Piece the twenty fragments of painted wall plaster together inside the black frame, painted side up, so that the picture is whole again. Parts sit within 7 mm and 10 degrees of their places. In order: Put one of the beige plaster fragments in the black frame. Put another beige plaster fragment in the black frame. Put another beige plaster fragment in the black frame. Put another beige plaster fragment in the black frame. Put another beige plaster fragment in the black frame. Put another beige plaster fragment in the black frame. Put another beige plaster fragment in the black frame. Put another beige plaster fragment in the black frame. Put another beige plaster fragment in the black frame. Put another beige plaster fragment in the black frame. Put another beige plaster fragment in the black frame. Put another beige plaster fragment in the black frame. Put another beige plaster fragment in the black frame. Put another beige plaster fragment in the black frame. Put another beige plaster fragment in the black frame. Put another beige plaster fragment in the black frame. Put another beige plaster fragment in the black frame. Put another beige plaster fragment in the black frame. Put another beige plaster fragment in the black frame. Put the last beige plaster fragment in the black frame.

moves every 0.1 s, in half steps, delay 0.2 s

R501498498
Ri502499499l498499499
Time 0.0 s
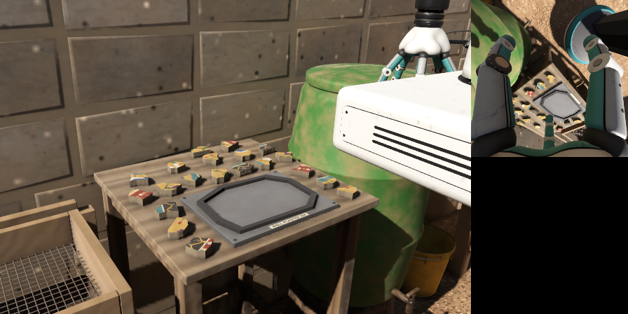C522 R600554489500600500414500449158t500410647i585472647m553573647r447573647l415472647e589420417

Ri510497495l490497495
Ri519494489l481494489
Ri518494489l482494489
Ri516495489l484495489
Ri512496491l488496491
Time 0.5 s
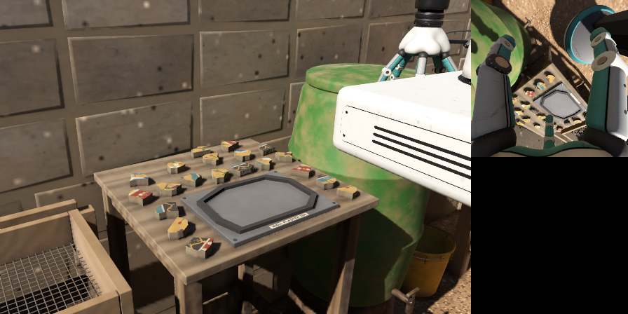C522 R600554489500600500414500449158t500410647i601467638m553573647r447573647l399467638e589420417

hold
hold
R500500494500502500500
R489500475500512500500t500504500m498497500r502497500
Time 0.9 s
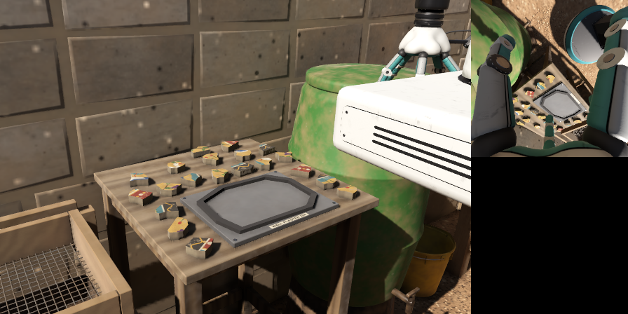C522 R600554489500600500414500449158t500410647i613463629m553573647r447573647l387463629e589420417

R478500451500526500500t500507500m496494500r504494500
R464502423500540500500t500510500m494492500r506492500
R455502405500550500500t500510500m494492500r506492500
R451502400500554500500t500509500m494492500r506492500
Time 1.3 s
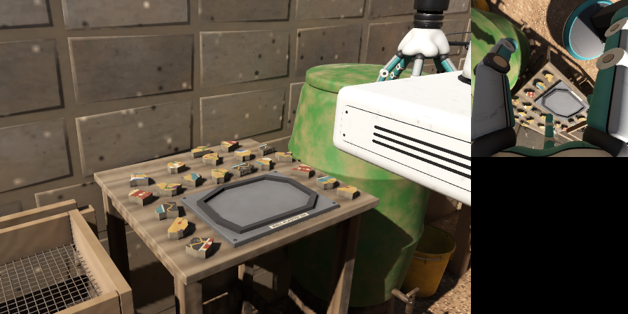C522 R596554479500600500406500465149t500417647i613463629m549567647r451567647l387463629e587417411

R454504403500554500500t500507500m494491500r506491500
R463504419499546502500t500505500m494491500r506491500
R474502439499534502500t500505500m494491500r506491500
R485500468499518502500t500506500m494491500r507491500
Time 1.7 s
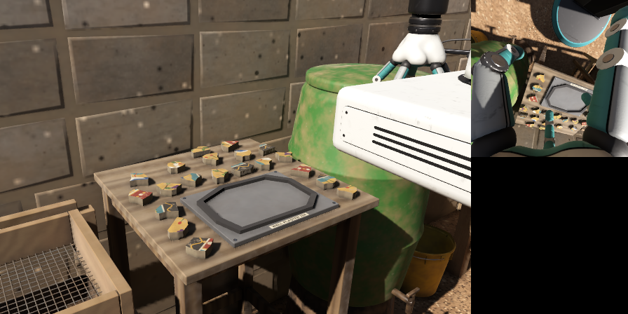C522 R585555459500600500400500503125t500428647i613463629m541556647r459556647l387463629e584412397

R497500491t500507500m493491500r507491500
Rt500508500m493491500r507491500
Rt500508500m493491500r507491500
Rt500508500m493491500r507491500
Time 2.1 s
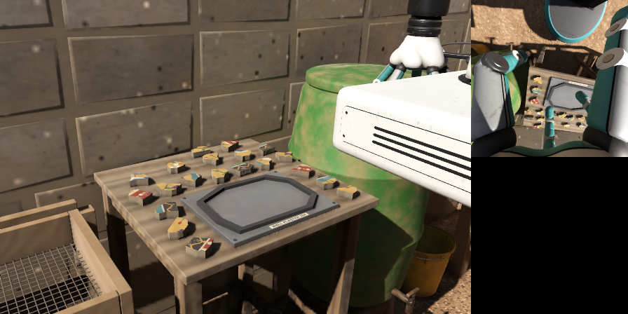C522 R583555455500600500401500511103t500436647i613463629m534546647r467546647l387463629e584412393

Rt500508500m493491500r507491500
Rt500509500m493490500r507490500
R503498499t500510500m493490500r507490500
Rt500510500m497495500r503495500
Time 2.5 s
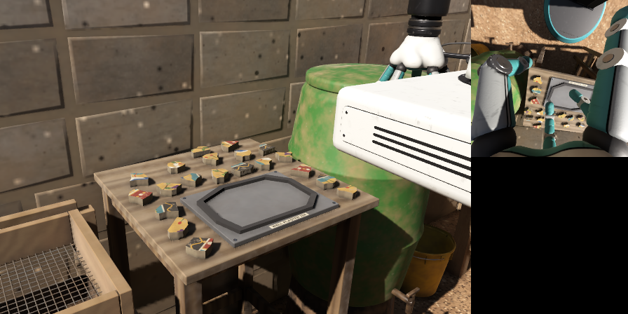C522 R584555455500600500401500511078t500446647i613463629m526535647r475535647l387463629e584412394

Rt500511500m497495500r503495500
Rt500511500m498497500
hold
Rt500510497i499501501m494492497r506492497l501501501
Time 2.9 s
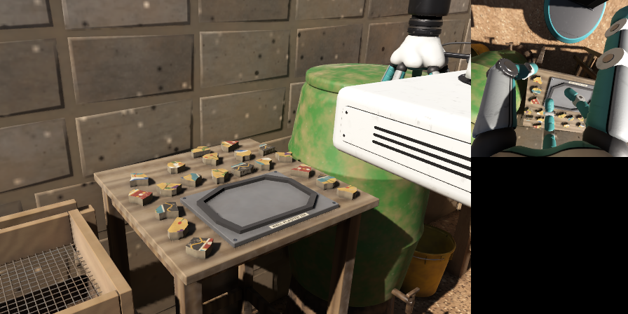C522 R584555455500600500401500511058t500459647i613463629m521528647r479528647l387463629e584412393

Rt500502500i500501500m499499500r501499500l500501500
Rt500502499i500500499m499499499r501499499l500500499 B503499501
Rt500500501i501499499m502503501r498503501l499499499 B511497503
B523493506
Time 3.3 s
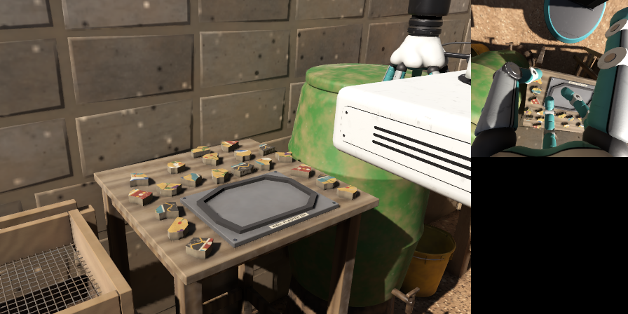C522 R584555455500600500401500511049t500465646i612464630m518525646r482525646l388464630e583412394

B535490510
B543488512
B546488513
B544488512
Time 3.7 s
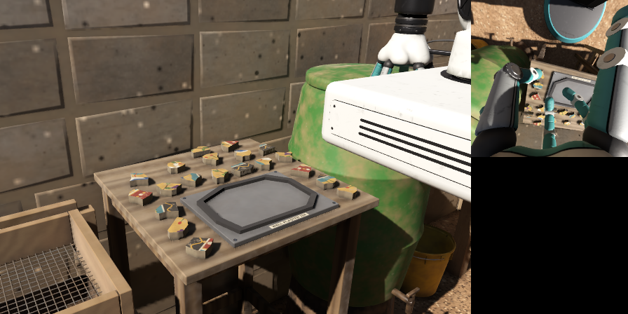C522 R577555469499600500400499508051t500466647i613463629m520527647r480527647l387463629e579412407

B539489511
B531491509
B520495506
hold
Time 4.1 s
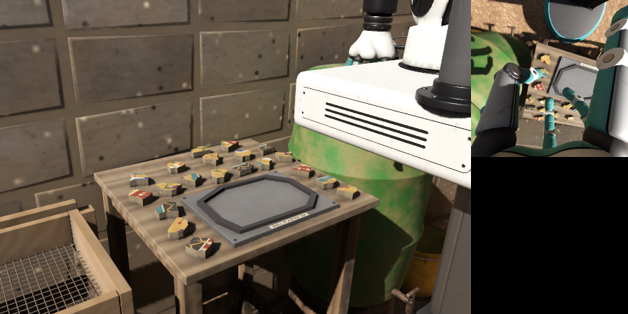C522 R569555486500600500400500505051t500466647i613463629m520527647r480527647l387463629e573412424

hold
hold
hold
hold
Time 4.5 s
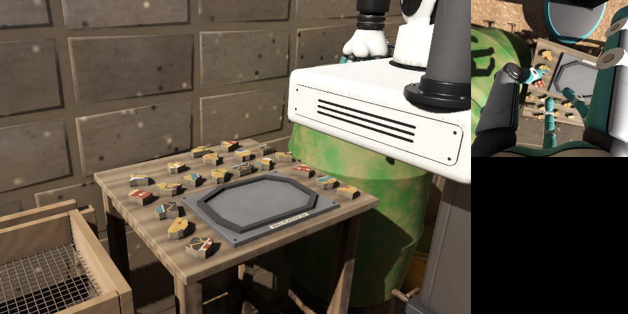C522 R568555486499600500400499504051t500466647i613463629m520527647r480527647l387463629e572411425

hold
hold
hold
hold
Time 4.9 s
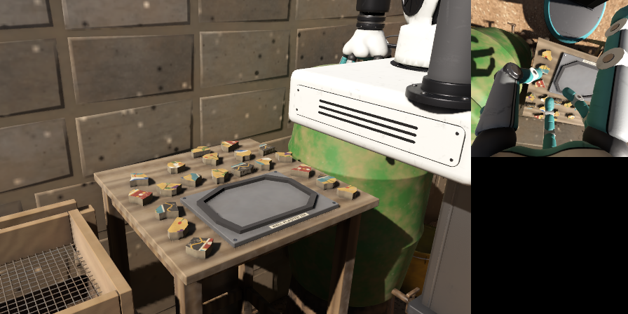C522 R568555487500600500400500504051t500466647i613463629m520527647r480527647l387463629e572412426

R503504499
R502516501e500516500
R500532500e501534498
R500544500e499544502
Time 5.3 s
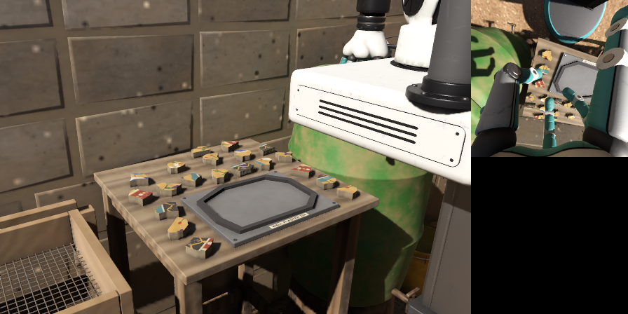C522 R568557487500600500400500504051t500466647i613463629m520527647r480527647l387463629e572413426

R501552498e499544510
R502548501e499542508
R502540501e500540500
R502536501e501540496
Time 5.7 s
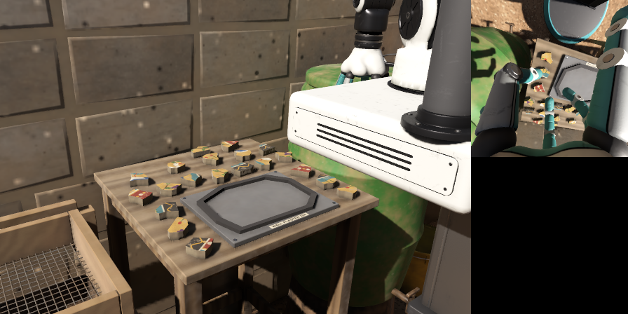C522 R568568487500600500400500504051t500466647i613463629m520527647r480527647l387463629e572422428

R501530498e502540488
R501516498e501528484
Re501510492
hold
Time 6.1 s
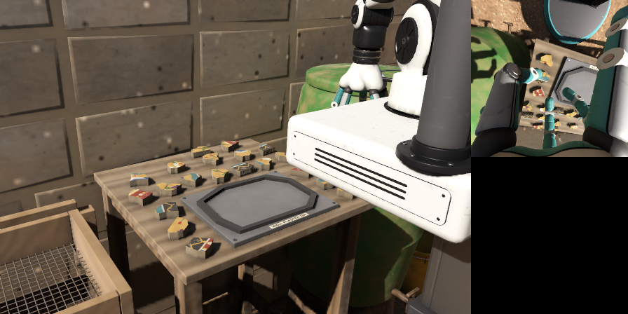C522 R568574487500600500400500504051t500466647i613463629m520527647r480527647l387463629e572430425

hold
hold
R502524501
R501552503500502500500
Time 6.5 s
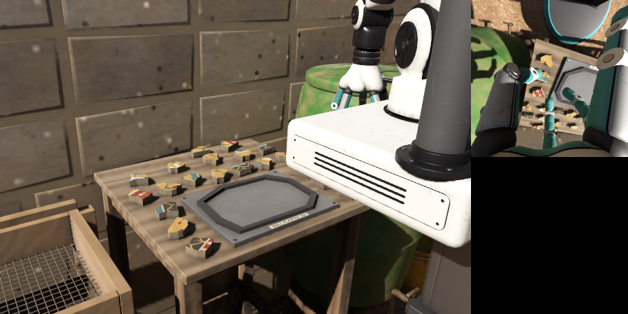C522 R568574487500600500400500504051t500466647i613463629m520527647r480527647l387463629e572430426

R501578504500504500500
R502594507500504500500
R503604505500504500500
R503600505502506501500
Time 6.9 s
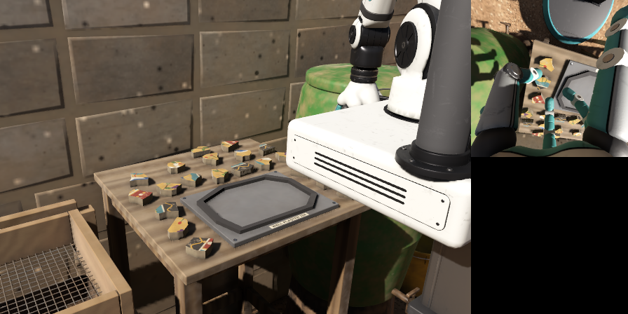C522 R568590488500600500400500506051t500466647i613463629m520527647r480527647l387463629e571435444

R501582503
R502560501
R503532499500502500500
hold
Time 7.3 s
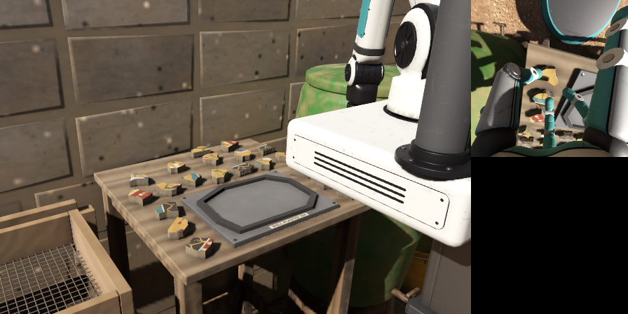C522 R568608489499600500400499509051t500466647i613463629m520527647r480527647l387463629e570447463

hold
R500498500
R500502500
R501516498
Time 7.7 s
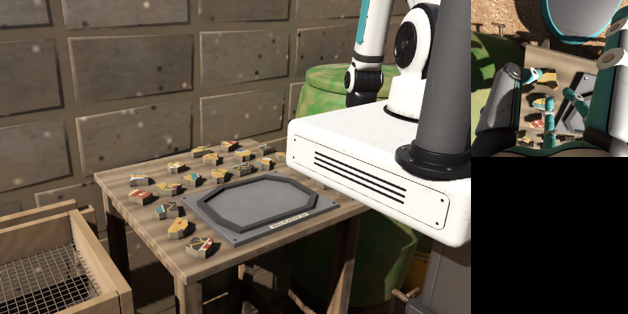C522 R568609489499600500400499510051t500466647i613463629m520527647r480527647l387463629e570448465

R501530498
R501530498500502500500
R501522498
hold
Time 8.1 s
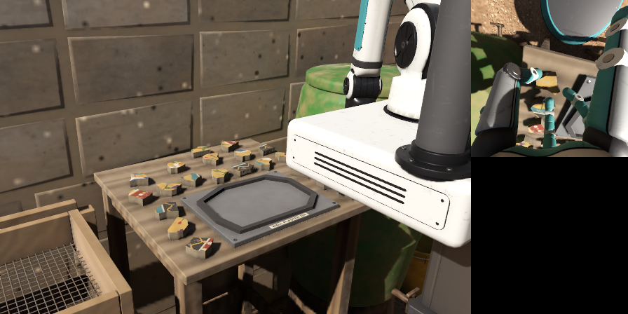C522 R568614489500600500401500510051t500466647i613463629m520527647r480527647l387463629e570452469

R501502498
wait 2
Rt500502500m499499500r501499500
Rt500505500m497496500r503496500
Rt500508500m495493500r505493500
Rt500510500m493491500r507491500
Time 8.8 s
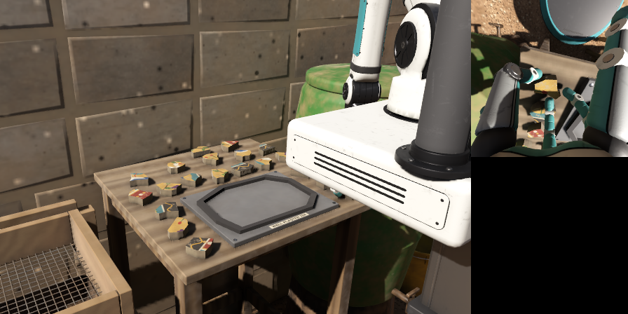C522 R568616489500600500401500511049t500467647i613463629m519526647r481526647l387463629e570453471

Rt500511500m493490500r507490500
Rt500505500m496495500r502497500
Rt500502498i498501502m497499497r503498497l502501502
Ri496501503l504501503
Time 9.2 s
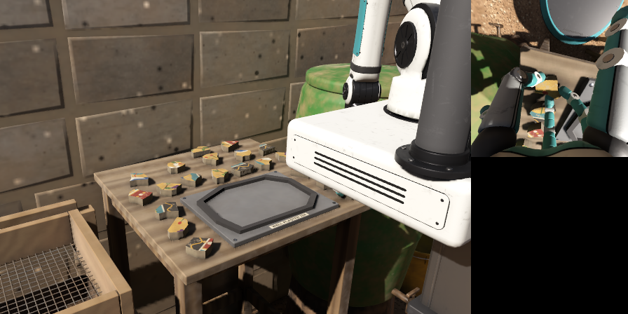C522 R568616489500600500401500511033t500476648i613463629m515519648r485520649l387463629e570453471

Ri495502504r504498497l505502504
Ri496502504m497500499l504502504
R502494501i494502505l506502505
R503474499
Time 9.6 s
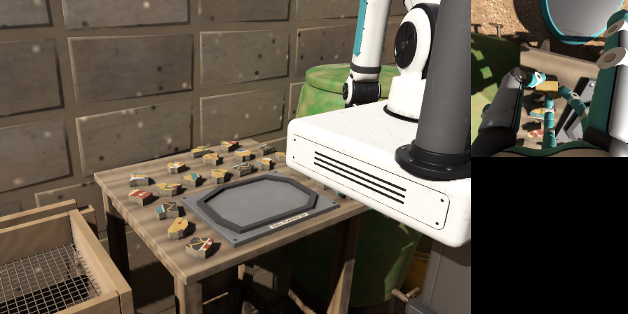C522 R568616489500600500401500511034t500476646i608465633m515519646r484520647l392465633e570453471

R497452497500502500500t500501499i498501502m496500499l502501502
R478448497502518501500i498500501l502500501
R455458496500538500500i499500500r504498498l501500500
R434476497500556500500i500500499l500500499
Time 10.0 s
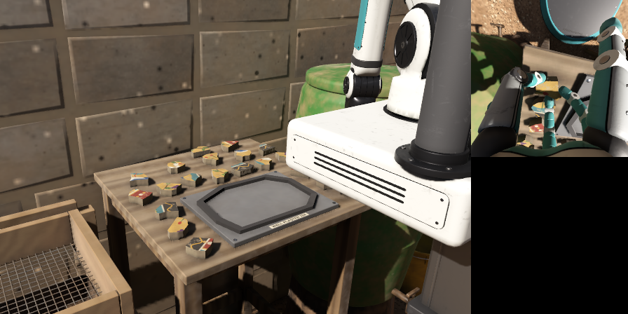C522 R567609489500600500401500513034t500476646i605466636m515520647r484520647l395466636e569447463

R421492497500566500500i499501501l501501501
R417498498500572500500
R415500497499574502500m496500499
R415500495499574502500
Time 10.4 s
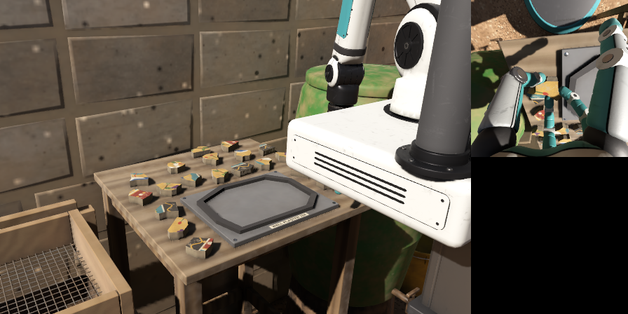C522 R552605489500600500415500553034t500476646i603467637m515520646r484520647l397467637e558445459

R415498495499574502500
R417500496499572502500
R429504498499562502500r505499499
R451506496499546502500
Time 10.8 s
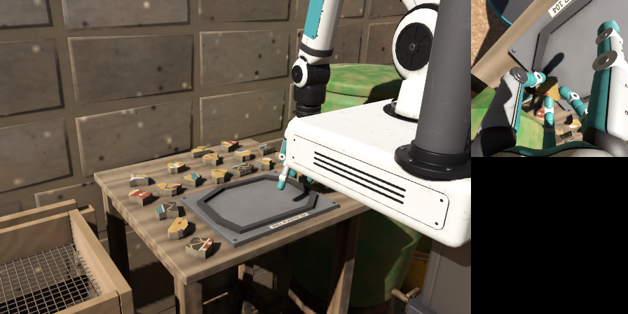C522 R534605488501600500456500590034t500476646i602467638m515520646r484521647l398467638e547447457

R477502499502524501500
Rr505498498
R502498501499500502500
hold
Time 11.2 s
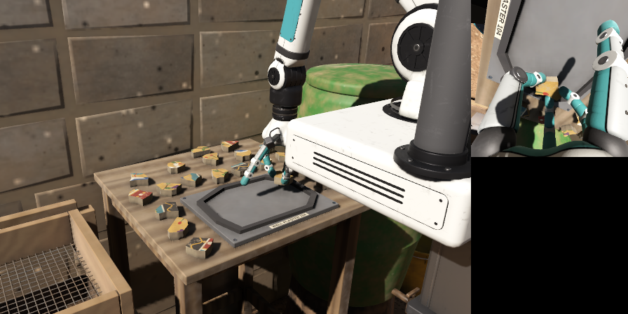C522 R524606488501600501482500598035t500476646i602467638m515520646r484521647l398467638e543448457

hold
R504504495
R504510493500498500500
R504512495
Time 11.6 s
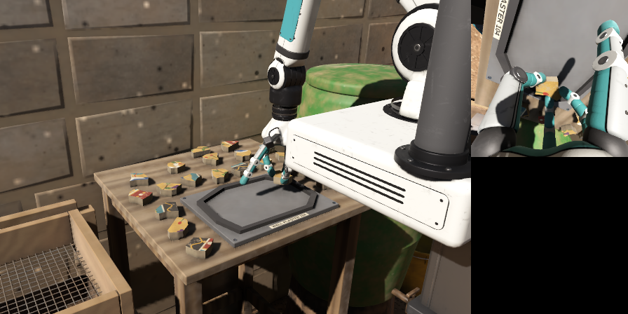C522 R524606488500600500482500598034t500476646i602467638m515520646r485521647l398467638e543449457

R503514499
R503520499
R503524499
R503516499
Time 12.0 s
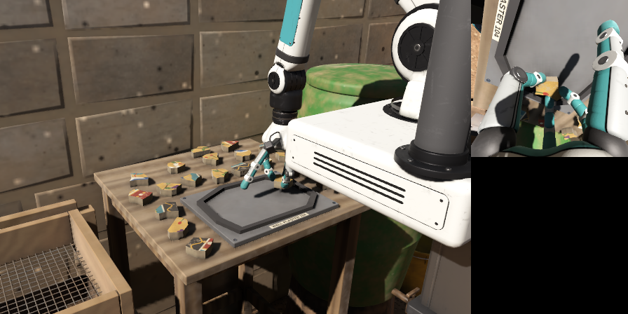C522 R524610487500600500481500598034t500476646i602467638m515520646r485521647l398467638e542451460

Rt500500501m496499499
hold
hold
R503500499t500501499m497499499r503498499
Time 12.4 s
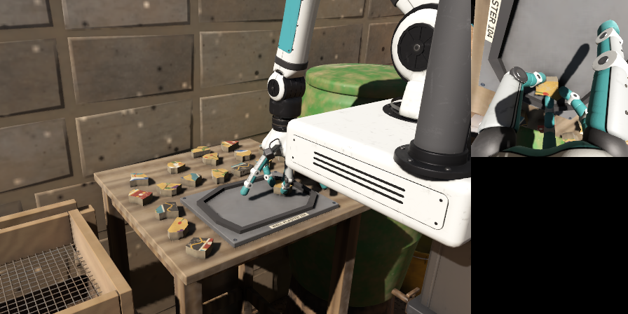C522 R524613487500600500481500598035t500475646i602467638m515520647r485521647l398467638e541453461

R502502501t500500499m499500500r501499500
Rm500501500r500501500
Rt500499500r500501500
R501496498m500501500
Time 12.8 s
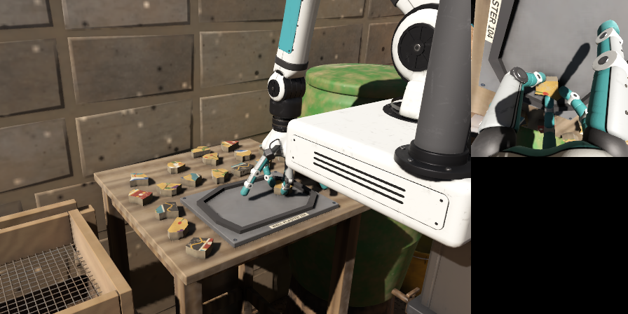C522 R524613487500600500481500598035t500475646i602467638m516520647r484521647l398467638e540453462

R501492498t500498501m501501500r500501500
R503478499t500496500m502503499r498503499
R501466498500496500500t500493500i503499497m504506499r496506499l497499497
R485466487500478500500t500490500i507497494m505508500r495508500l493497494
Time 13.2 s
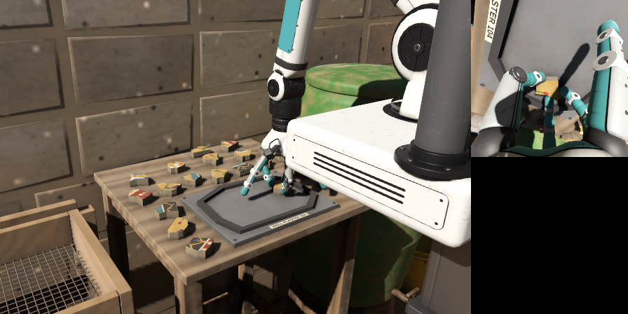C522 R524612487500600500481500598038t500474646i602467638m517521647r483522647l398467638e541452460

R465474472500456500500t500489500i509497493m506510500r494509500l491497493
R445486457500430500500t500492500i507497494l493497494
R433494449500412500500t500495500i504499496l496499496
R428498445499406502500
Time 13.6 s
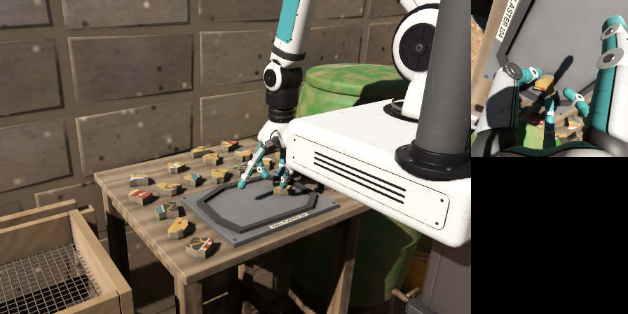C522 R519606483500600500459500591059t500462646i610464632m522530646r478530647l390464632e539448453

R426498444499406502500
R426498444499406502500i502499498l498499498
R426498444500404500500i505498496l498499498
R428500445500404500500
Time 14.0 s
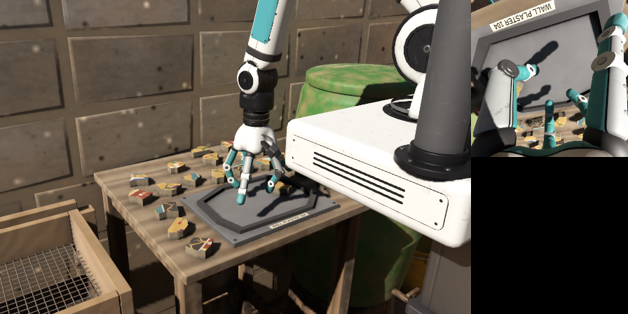C522 R502606472500600501409500542066t500459646i608465634m524533646r476533646l392465634e530448445

R428500443497406501500i504499496
R428498443497406501500
R428498445499404502500
R428498445499404502500
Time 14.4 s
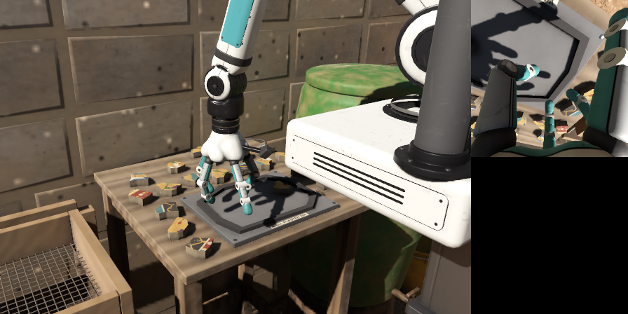C522 R486606459500600500404500472066t500459646i612464630m524533646r476533646l393465634e522451438

R429500445500408500500
R441510455500424500500
R458522467499442502500
R478516482499468502500
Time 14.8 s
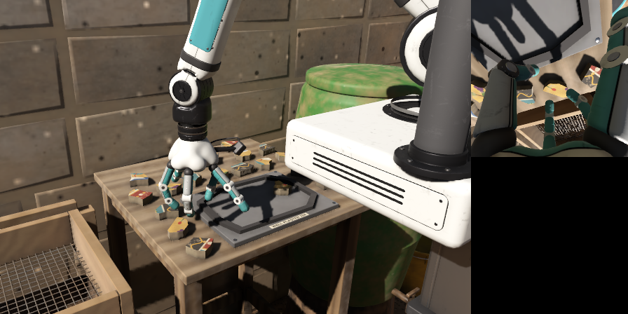C522 R470606448500600500445501417066t500459646i612464629m524533646r476533646l393465634e514454431

hold
hold
hold
hold
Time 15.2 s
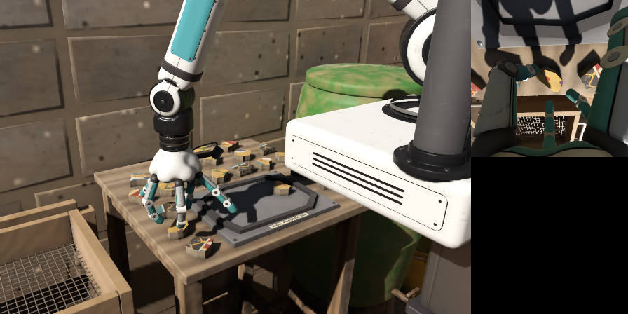C522 R465609445500600500463500407066t500459646i612464629m524533646r476533646l393465634e511457430

hold
R503518499
R503534497
R503532497
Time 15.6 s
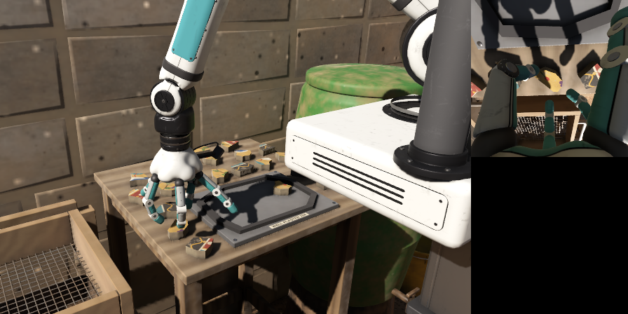C522 R465611445500600500462500407066t500459646i612464629m524533646r476533646l393465634e510458430

R503518499500502500500
R502508501
hold
hold
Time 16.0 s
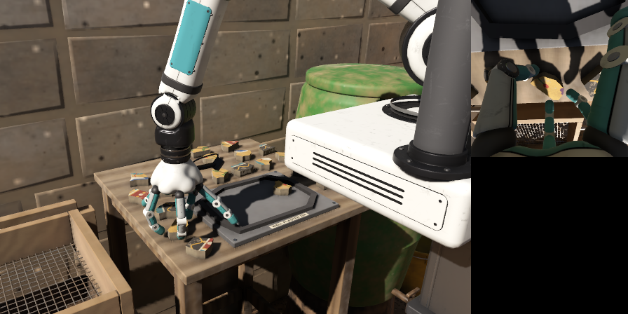C522 R465616444500600500461500408066t500459646i612464629m524533646r476533646l393465634e507461431

hold
hold
hold
R504496499
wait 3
Rt500503500m499498500r502498500l495498495
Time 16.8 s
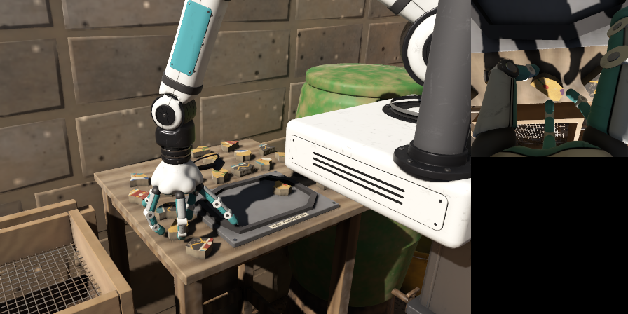C522 R465616444500600500461500408066t500459646i612464629m524533646r476533646l393465634e508461431

Rt500507500m497495500r504495500
Rt500510500m495493500r506492500
Rt500511500m493491500r507491500
Rt500511500m493491500r507490500
Rt500501499m499499499r500500499
Rt500502498i496501503m499499498r501500498l498500498
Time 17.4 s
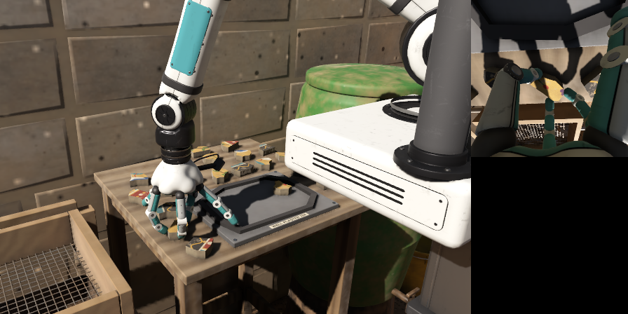C522 R465616444500600500461500408050t500468647i612464629m520528647r481526647l392464633e508461431

Ri495501504l499500500
Ri495501504m498498498r502500499l500501500
Ri497501503l501500500
R503484499i496501503l502501502
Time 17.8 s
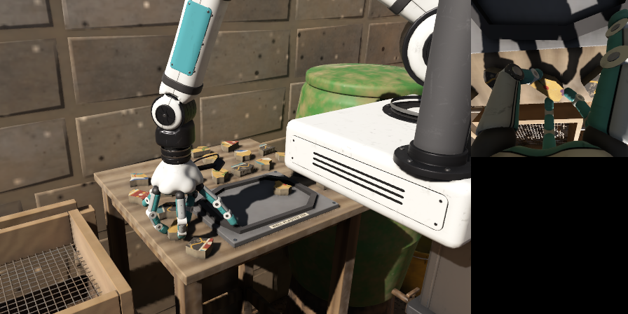C522 R465616444500600500461500408051t500468647i609465632m521528646r480526646l392465634e508461431

R503460499i496502503l505501503
R512448508500510500500i495502504r502500500l505501503
R532450523500530500500r503500500l502501501
R555466539500552500500l501501501
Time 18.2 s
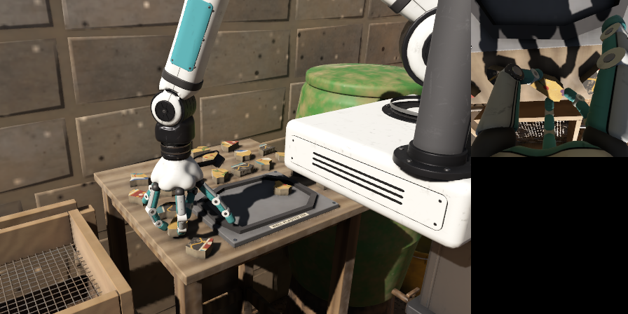C522 R465611445500600500461500408050t500468647i604466636m521528646r480526646l396466636e512456430

R573484553499572502500r503499499
R584496563500584500500
R588498567500588500500m497498500l501500501
R586498564500586500500
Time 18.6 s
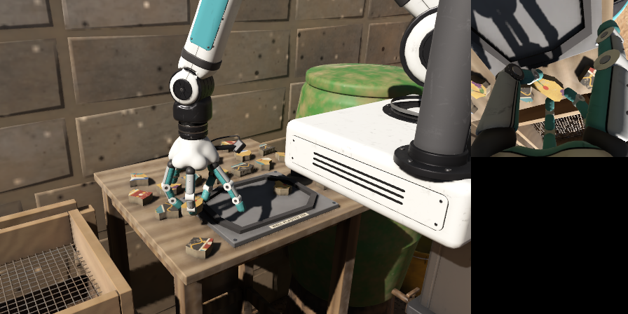C522 R478605454499600500425499434050t500468646i602467638m521528646r481527647l397467638e521451436

R587498562500586500500
R587498562501588498500
R586498564501588498500
R586498566501586498500
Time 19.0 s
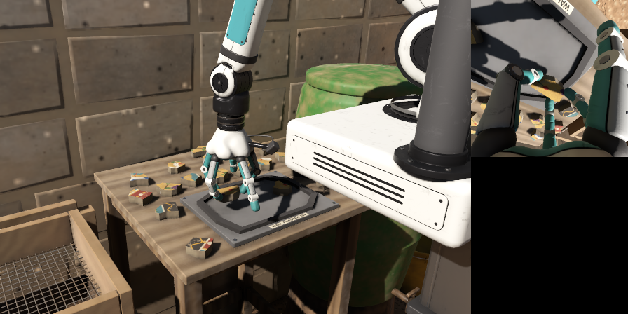C522 R497605468499600500400499494050t500468646i602467638m521528647r481527646l398467638e530448445

R588498565500586500500r502500499
R588498565500586500500m496498498
R586498564501586498500
R578500557501578498500t500501499
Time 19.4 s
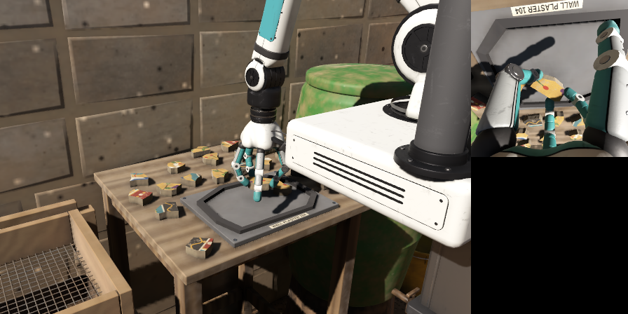C522 R516605482499600499418500557050t500468646i602467638m521528647r481527646l398467638e541448454

R563504546503562499500
R541504528503540499500r503499499
R517502512501518498500t500502499m499499500r501498499
Rt500501500
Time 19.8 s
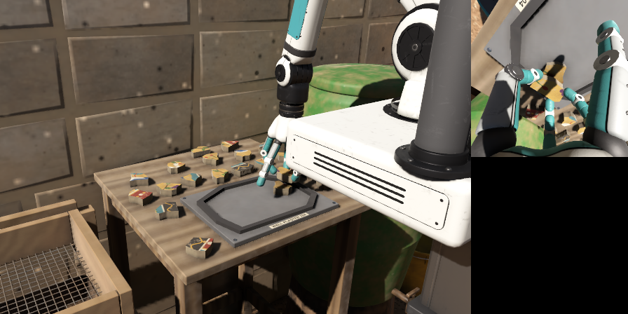C522 R531606493499600500458500591049t500469646i602467638m519527645r482527646l398467638e548448460

Rt500499501i511496491m502501501r498500501l489496491
Rt500501501m499498501r501498501
R503498499t500503501m497495501r503495501
Rm495493501r505492501
